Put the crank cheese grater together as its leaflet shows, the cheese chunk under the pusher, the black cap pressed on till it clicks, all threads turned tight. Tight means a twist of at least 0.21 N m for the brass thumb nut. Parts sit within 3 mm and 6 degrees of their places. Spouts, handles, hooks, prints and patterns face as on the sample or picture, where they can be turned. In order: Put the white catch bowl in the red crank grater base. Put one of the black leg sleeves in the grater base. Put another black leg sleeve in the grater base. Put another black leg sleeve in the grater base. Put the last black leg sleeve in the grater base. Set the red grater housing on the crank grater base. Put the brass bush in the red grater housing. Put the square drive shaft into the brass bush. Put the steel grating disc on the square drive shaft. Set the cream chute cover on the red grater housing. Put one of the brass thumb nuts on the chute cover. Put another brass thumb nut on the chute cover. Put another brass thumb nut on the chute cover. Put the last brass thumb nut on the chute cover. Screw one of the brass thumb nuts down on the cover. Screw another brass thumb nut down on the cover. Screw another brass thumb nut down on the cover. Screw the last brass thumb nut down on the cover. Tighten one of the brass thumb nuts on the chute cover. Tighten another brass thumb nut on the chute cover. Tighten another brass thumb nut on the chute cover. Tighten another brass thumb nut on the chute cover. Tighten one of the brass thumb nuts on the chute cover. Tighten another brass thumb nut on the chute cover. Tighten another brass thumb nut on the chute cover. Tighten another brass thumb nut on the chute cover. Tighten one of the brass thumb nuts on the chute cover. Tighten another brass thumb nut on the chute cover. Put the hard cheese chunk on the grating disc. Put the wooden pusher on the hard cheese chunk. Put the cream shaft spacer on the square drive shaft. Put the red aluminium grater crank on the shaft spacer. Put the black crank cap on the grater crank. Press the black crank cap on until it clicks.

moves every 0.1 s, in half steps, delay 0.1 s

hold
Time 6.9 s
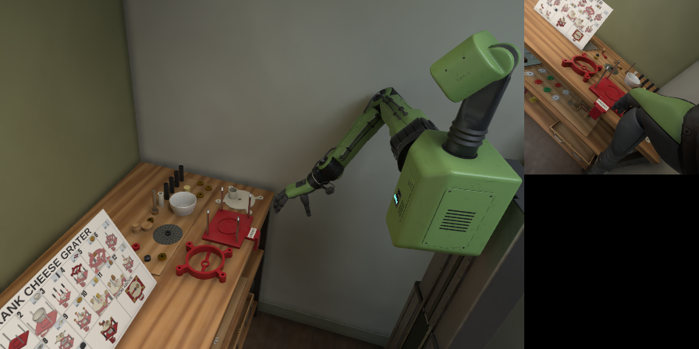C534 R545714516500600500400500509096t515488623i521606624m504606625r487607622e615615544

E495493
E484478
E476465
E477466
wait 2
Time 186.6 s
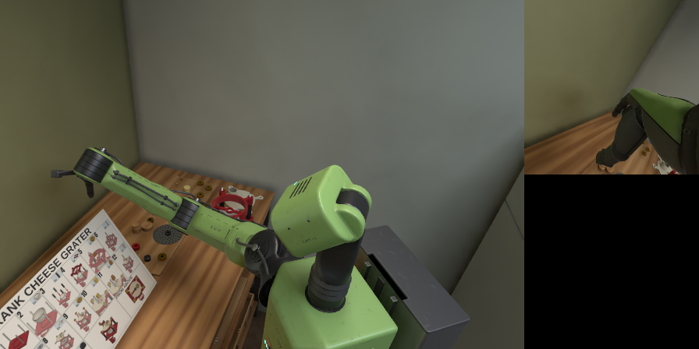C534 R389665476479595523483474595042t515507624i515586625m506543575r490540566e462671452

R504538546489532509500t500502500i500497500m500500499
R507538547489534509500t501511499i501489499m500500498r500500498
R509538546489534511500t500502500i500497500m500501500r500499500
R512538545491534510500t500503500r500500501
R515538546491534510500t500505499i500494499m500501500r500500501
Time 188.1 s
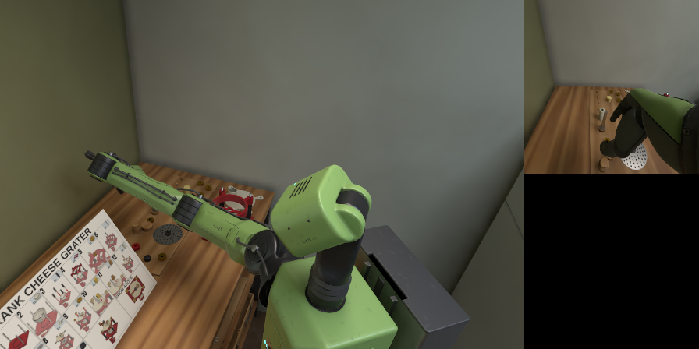C534 R404696513476593529574498567026t515519624i515575625m506544574r490540566e464670455

R539532531504532505500
R535526526504528505500
R528518519503520503500
R520512511503514501500
R513506505500508500500
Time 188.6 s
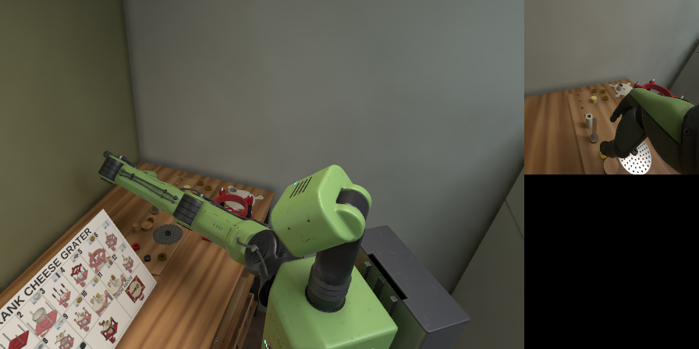C534 R413703520480591537588500547026t515519624i515575625m506544574r490540566e465670455

hold
R500498500500500500500
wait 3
R499500498
hold
hold
R499498498
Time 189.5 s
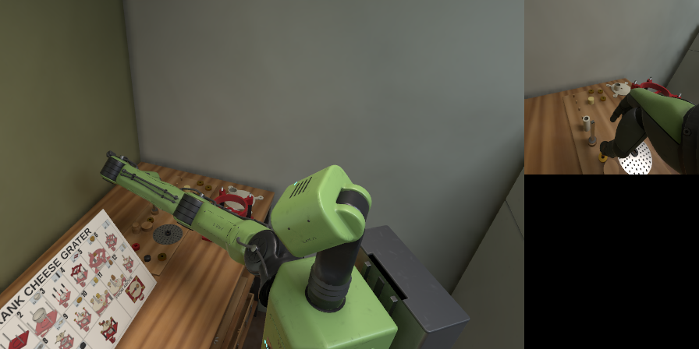C534 R414704521481591538589500545026t515519624i515575625m506544574r490540566e465670456

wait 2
R500504500
R500514500e500514500
R500528500e500530500
R500540500e500542500
R500550500e499546498
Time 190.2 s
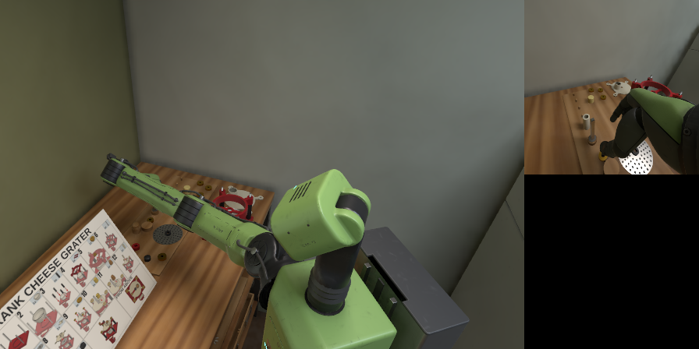C534 R414708520481591538589500545026t515519624i515575625m506544574r490540566e465675455

R500550500e499546498
R501546497e499544498
R501542497e500542500
R500540500e500542500
R500540500e500542500
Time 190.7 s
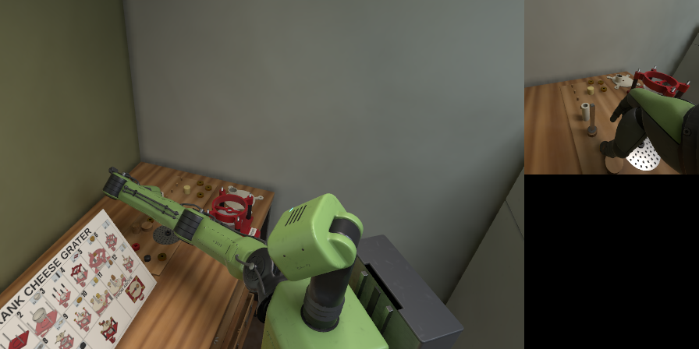C534 R414721520481591538590500545026t515519624i515575625m506544574r490540566e465687455

R500540500e500542500
R500542500e500542500
R500542500e500542500
R500534500e501540502
R500520500e501530502
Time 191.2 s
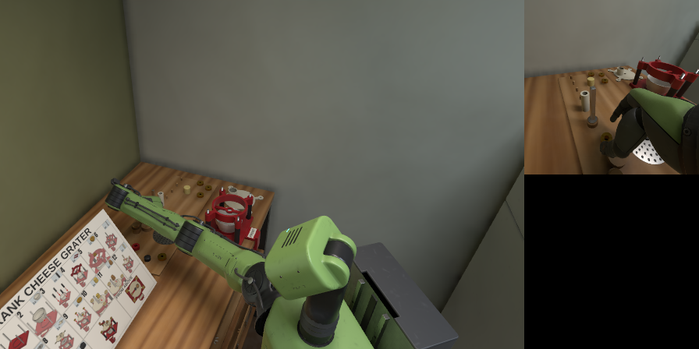C534 R414732521481591538589500545026t515519624i515575625m506544574r490540566e465698455

hold
hold
R501498497
hold
hold
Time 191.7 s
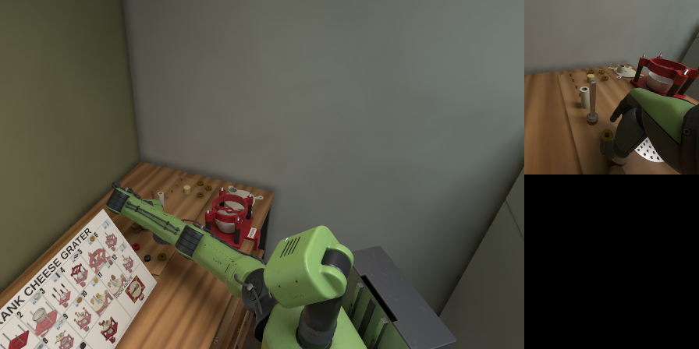C534 R414734520481591538590500545026t515519624i515575625m506544574r490540566e465700456

R499512503
R498522505500498500500
R499524503
R498518501
hold
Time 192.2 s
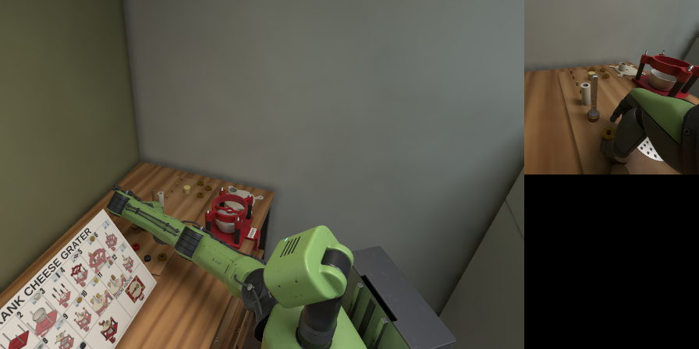C534 R414738521481591537589500545026t515519624i515575625m506544574r490540566e464701455

R499502498
hold
hold
R500500500t500504500i500496500
hold
Rt500504500i500496500
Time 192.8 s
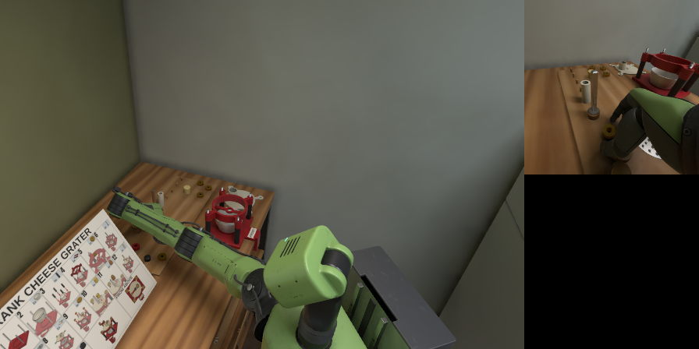C534 R414738521481591537589500545022t515521624i515572625m506544574r490540566e464701455

Rt500503500i500496500
Rt500503500i500496500
Rt500503500i500496500
Rt500504500i500495500
hold
Rt499504500i500495500
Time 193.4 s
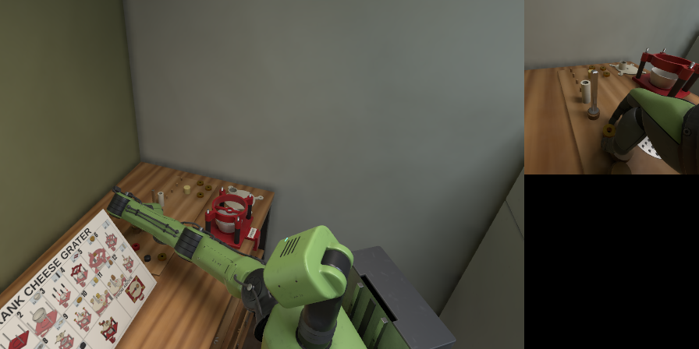C534 R414738521481591537589500545015t516525624i516567625m506544574r490540566e464701455

Rt499504500i500495500
Rt499501500i500497500
Rt499504499i500496499r500500499
Rt500508498i501493498m500500497r500500497
hold
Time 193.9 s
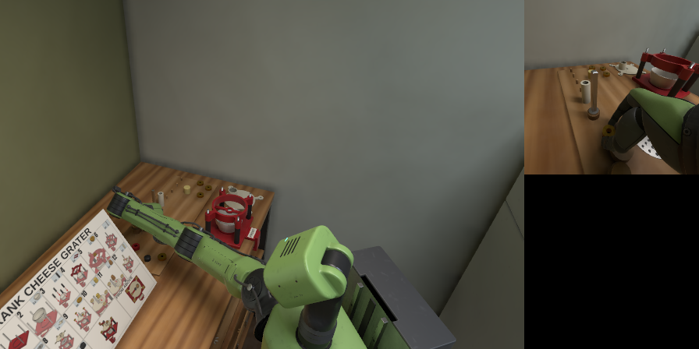C534 R414738521481591537589500545011t516527625i515563626m506544574r490540566e464701455

Rt500507499i501495499m500500497r500500497
Rm500500497r500500497
Rt499506499m500500497
Ri500494498m500500497r500501498
hold
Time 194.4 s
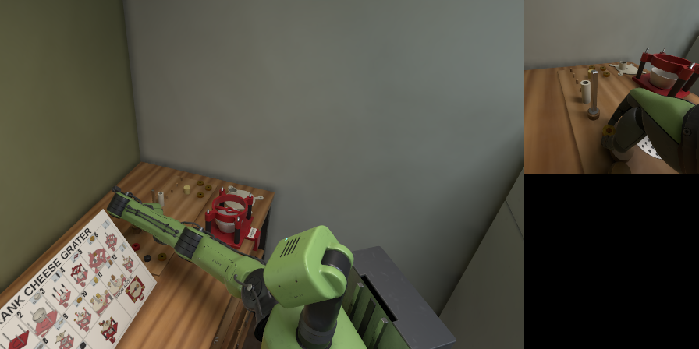C534 R414738521481591537589500545010t516528625i516563626m506544568r490540561e464701455

R500492500
R500484500
R500474500
R499464498500498500500
R497448497496494500500
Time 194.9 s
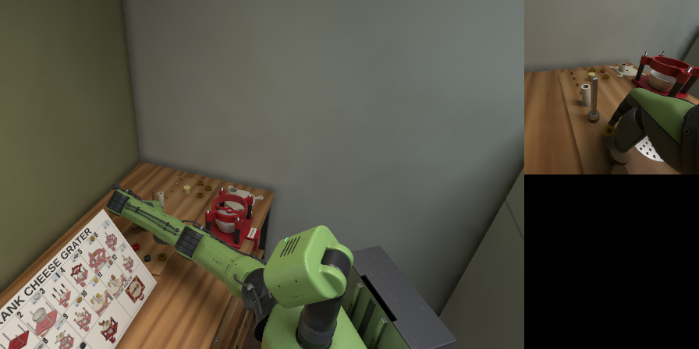C534 R414733521480591537589500546010t515528625i515563625m506544567r490541560e465699456

R491438495491488499500
R483442490483482501500
R479450485477478503500
R476452484476474504500
R479454485476472504500
